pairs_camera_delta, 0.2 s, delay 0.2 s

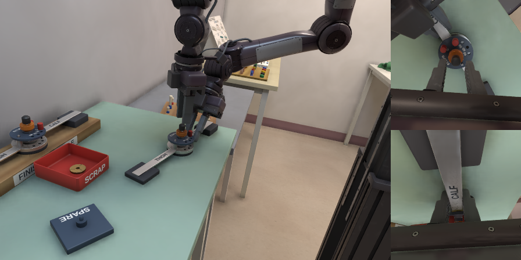R -12 15 808, -37 92 -12, 87 30 -40, 18. L -29 -36 729, -11 90 43, 40 43 -81, 28. Base. Camera 1224, 11 -90 -43

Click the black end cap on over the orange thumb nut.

R: position x=+0 y=+1 z=+0 rotation rx=+0.5 ry=+0.2 rz=-0.2 grip=-18 | L: position x=-4 y=+18 z=+9 rotation rx=+0.0 ry=+0.0 rz=+0.0 | base forward=+0 left=+0 turn_left=+0.0
